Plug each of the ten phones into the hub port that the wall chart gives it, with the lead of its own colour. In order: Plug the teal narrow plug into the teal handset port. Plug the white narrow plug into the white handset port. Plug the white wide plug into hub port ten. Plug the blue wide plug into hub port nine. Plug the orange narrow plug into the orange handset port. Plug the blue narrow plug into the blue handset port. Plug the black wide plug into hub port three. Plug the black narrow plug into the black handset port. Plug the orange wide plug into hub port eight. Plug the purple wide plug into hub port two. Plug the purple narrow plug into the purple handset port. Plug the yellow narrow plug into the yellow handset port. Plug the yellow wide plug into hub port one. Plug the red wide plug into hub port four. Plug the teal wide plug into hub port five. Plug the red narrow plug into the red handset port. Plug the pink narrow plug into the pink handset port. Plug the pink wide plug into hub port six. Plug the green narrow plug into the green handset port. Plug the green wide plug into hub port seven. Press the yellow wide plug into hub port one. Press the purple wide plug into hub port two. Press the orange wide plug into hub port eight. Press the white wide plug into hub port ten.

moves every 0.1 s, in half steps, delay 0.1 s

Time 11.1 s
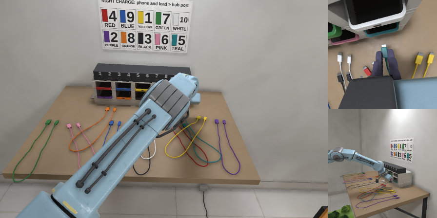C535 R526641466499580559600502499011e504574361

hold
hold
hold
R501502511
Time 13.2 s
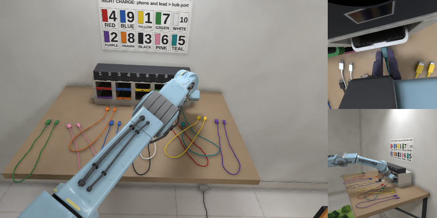C535 R526641472499581558600502500011e499586368

R502500501504500498510
R502500501503500500508
hold
hold
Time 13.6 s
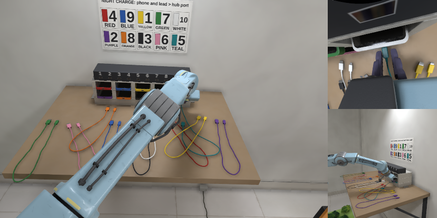C535 R526641473499581559600502500019e499584367

R501498498
R499488492
R493476482498502499500
R482466474493504500500
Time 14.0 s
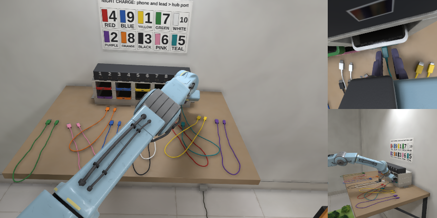C535 R526640472499581559600502500019e500582366

R468464466487508500500
R446472459476514502500
R426482455465520503500
R415490457459524504500
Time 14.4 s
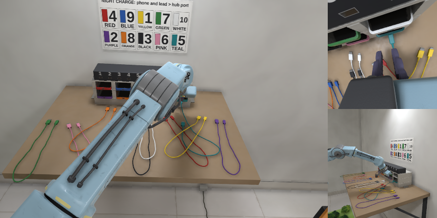C535 R519633465502586551600502493019e496567364

R415490457459524504500
R426490461465520506500
R439494468470518507500
R457496477478512506500
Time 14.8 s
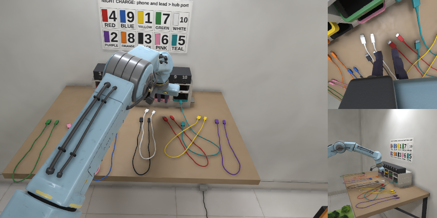C535 R503631457505596527597501478019e481559367

R473498486488506503500
R488500493493504502500
hold
hold
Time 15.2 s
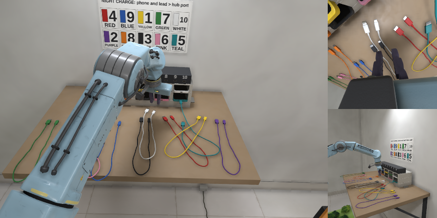C535 R495630452503599514595501469019e477558368

hold
hold
R498506503508500496500
R496512505516500495500e507476485
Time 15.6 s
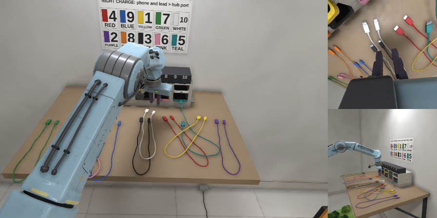C535 R495630453503599514595501469019e477559369

R492518507526500492500e513468477
R494522508534500488500e514464473
R487524507539500489500e507468478
R485524509541500489500e494472485
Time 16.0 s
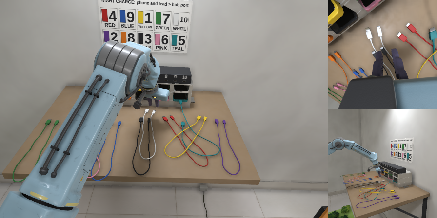C535 R494635454511593534595500469019e479553365

R489528511539500489500e474482498
R491534515529500492500e461502515
R499540522519500495500
R507546530510500497500
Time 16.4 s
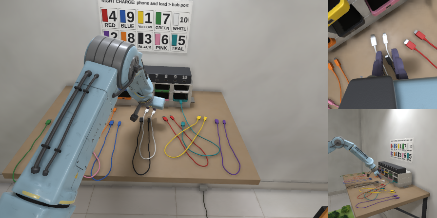C535 R492642457517581556595501469019e474550364

R510546536
R509536527
R503522515
R502512507
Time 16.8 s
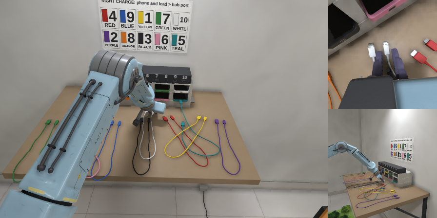C535 R494650463518580558595501469019e474559370

R502508504
R502502504
R500502503500500500481
hold
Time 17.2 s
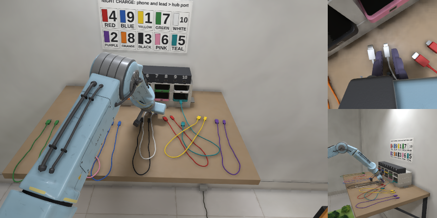C535 R494651464518580558595501469019e474561371

hold
hold
hold
hold
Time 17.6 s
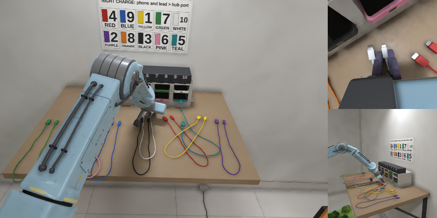C535 R494651464518580558595501469011e474561371

hold
hold
R497490490
R493476480
R490458467
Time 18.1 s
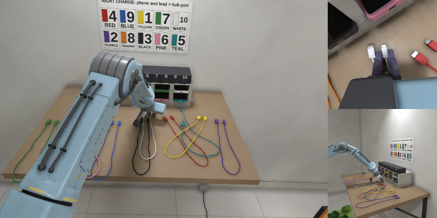C535 R493650463518580558595501469011e474560371

R489450461
R496452472500498500500
R511464489500496500500
R539474505500490500500
